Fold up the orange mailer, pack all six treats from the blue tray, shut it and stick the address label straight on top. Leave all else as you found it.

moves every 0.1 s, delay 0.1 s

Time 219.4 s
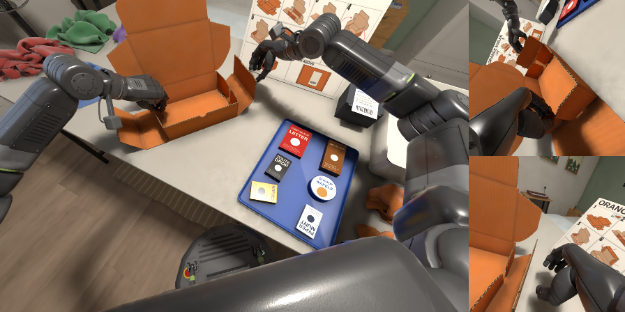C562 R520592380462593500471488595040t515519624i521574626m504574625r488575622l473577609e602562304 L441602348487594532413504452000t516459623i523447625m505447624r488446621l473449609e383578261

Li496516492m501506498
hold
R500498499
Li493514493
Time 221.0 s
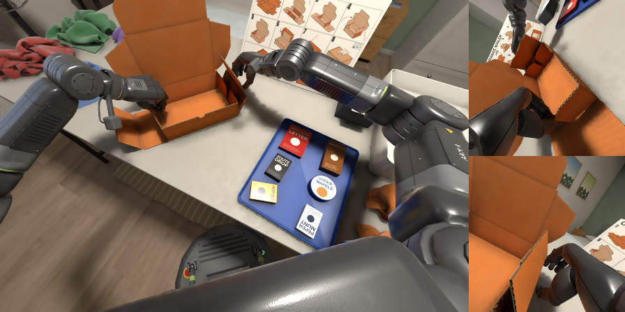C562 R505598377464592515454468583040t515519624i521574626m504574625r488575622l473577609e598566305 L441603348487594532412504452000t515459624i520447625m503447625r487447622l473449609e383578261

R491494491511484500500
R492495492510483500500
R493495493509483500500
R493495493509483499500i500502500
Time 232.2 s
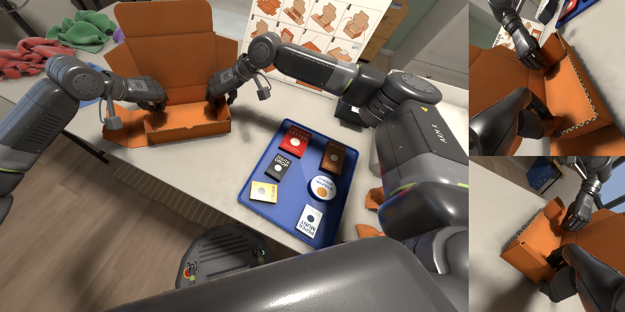C562 R492606357495597523402499482021t515531623i521567625m504566625r487564621l473564609e584560315 L441603348487594531413504452000t514461624i518449624m505449623r488450621l473448609e384578261

Rt501507499i500494498
Rt501506499r500499500
Rt501506499m500497499 Li500517492
Rt501505499i500495499
Ri500496499
Rt501505499 Li501518491
Rt501511497i499492498m501496499
Rt502521493i499487496m501493497r500498500
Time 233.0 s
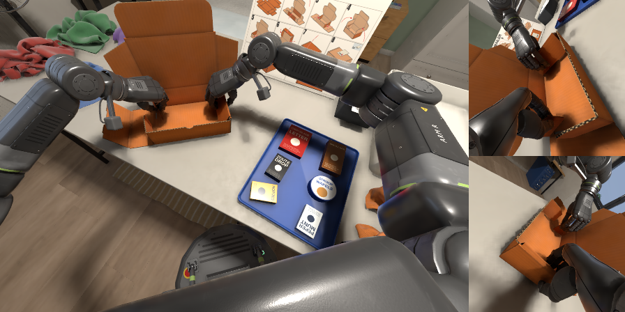C562 R491606357495597523402499482023t515529624i521567625m504566625r487564621l473564609e584560315 L441603348487594531412504452000t514461624i519449625m505449623r488450621l473448609e384578261

Rt503527490i499484495m500491497r500497499 Li499516492r501504498
Rm500492497r501496499
Ri500485495m500492497l500499500 Li498514493
Li495511495
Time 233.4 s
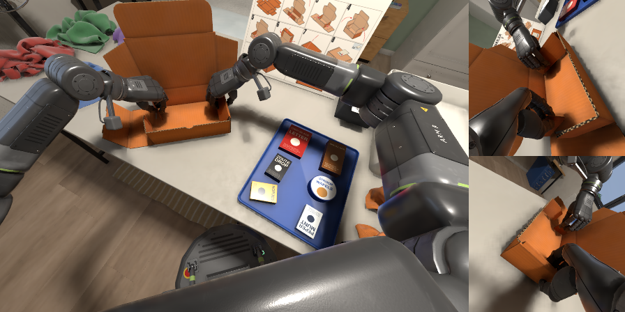C562 R492607357495597523402499482018t515532623i521565624m504565625r488563621l473564609e584560314 L440603348487594531413504451000t516462624i525449625m505449623r488450620l473448609e384578261

hold
Li497514493
Li499517491
hold
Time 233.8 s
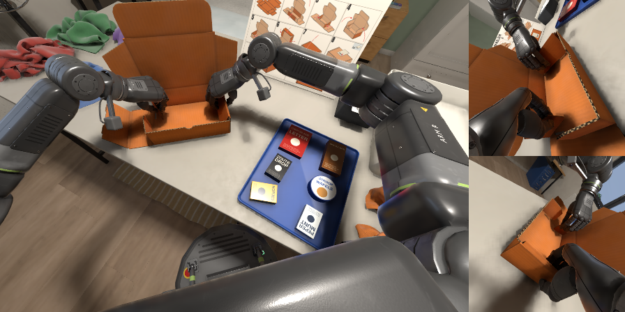C562 R492606357495597523402499482017t515533623i521565624m504564625r488563621l473563609e584560314 L441603348487594531413504452000t515461624i521448625m505449623r488451620l473448609e384578261

hold
Rt503520493i499488496m500493498 Lt503475489i498515492
Rt502515496i499490498m500495499r500497499
Rt502511497i499493498m500496499r500498499 Li497514493r501504498
R500499499t502509498i500494498m500497499 Li495511495
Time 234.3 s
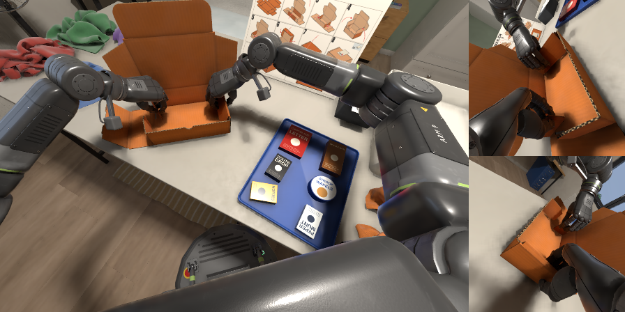C562 R491606357495597523402499481018t515532623i521564625m504564625r488563621l473563609e584560314 L440603348487594531413504451000t516462624i526449624m505450623r488451620l473448609e384578261

Rt502507498i500495498m500498499r500499500
Rt501506499i500496499r499500500 Li496514494
Rt501505499
Rt501505499i500497499m500498499 Lt502476490i498517492r500504497
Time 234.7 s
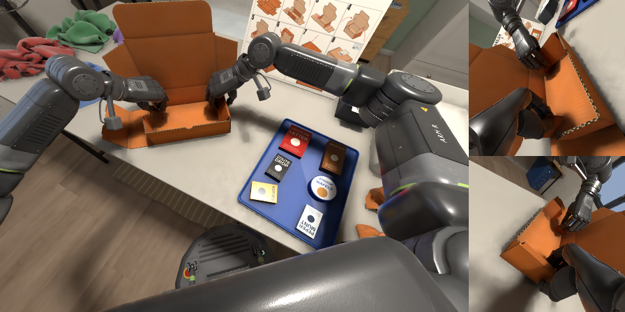C562 R491606357495597523402499481020t515530624i521565625m504565625r487563621l473563609e584560314 L441603348487594531413504452000t516461624i520448625m505449623r488451620l473448609e384578261

Rt501504499
Rt502512497i500493498m501496499r501499500
Rt503522493i499487496m501493498r501497499 L500499499
Rt503526490i499485495m501492497
Rt503526490i499485495m500491497r500497499
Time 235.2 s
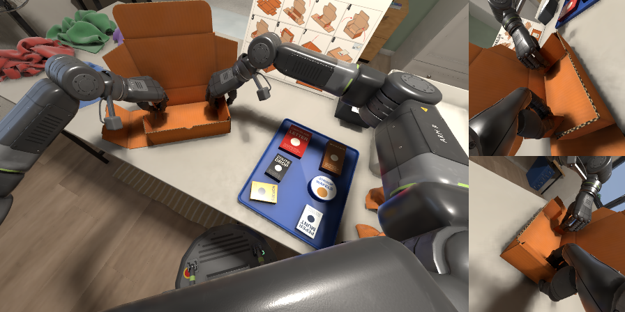C562 R491606357495597523402499482018t515532624i521564624m504564625r488563621l473563609e584560314 L441603348487594531413504452000t516461624i521448625m505449623r488451619l473448609e384578261

Ri499485495m500491497r500496499l500498500 Lt502475489r501502499
hold
hold
hold
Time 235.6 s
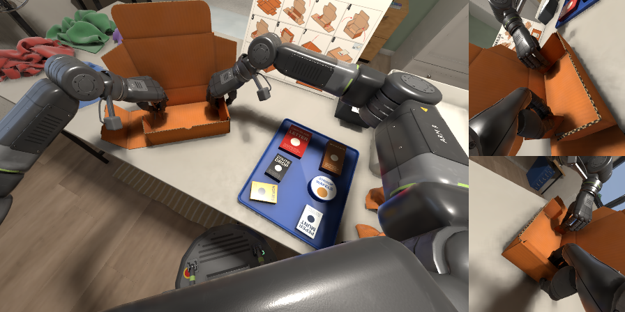C562 R492607357495597523402499481013t515535623i520562624m504563625r488562621l473561609e584560314 L440603348487594531413504451000t516461624i521448625m505450623r489451619l473448609e384578261

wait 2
Rt503517494i500489496m500494497
Rt503512496i500492497m500495498r500497499
Rt502509498i500493498m500496498r500498500
Rt502506499i500495499
Rt502506499i500496499m500497499
Rt501506498i500497499m500498499
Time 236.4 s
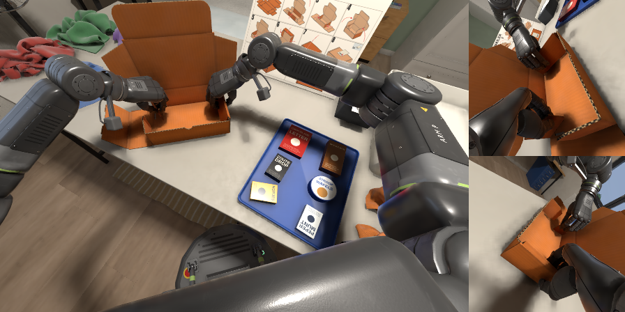C562 R491606357495597523402499481015t515532624i521562624m504562625r487562621l473561609e584560314 L441603348487594531413504452000t516461624i521448625m505449623r489451619l473448609e384578261

Rt501505499m500499500
Ri500497499
Ri500498499
Ri500497499m500497499l500499500
Rt501508498i500495499
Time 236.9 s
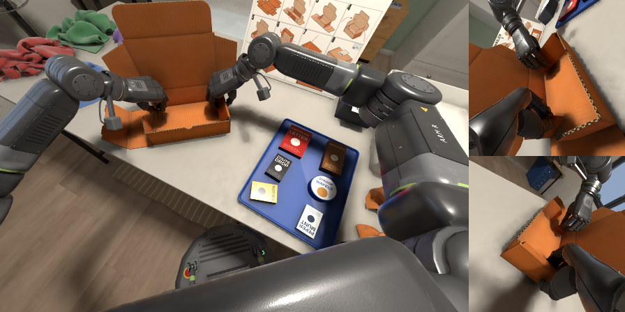C562 R491606357495597523402499481017t515531624i521563625m504563625r487561621l473561609e584560314 L441603348487594531413504452000t516461624i521448625m505449623r489451619l473448609e384578261

Rt502518494i500490497m500494498r500497499
Rt503528489i499485495m500491497r501496499
hold
Ri499486495m501492497r501495498l500499500
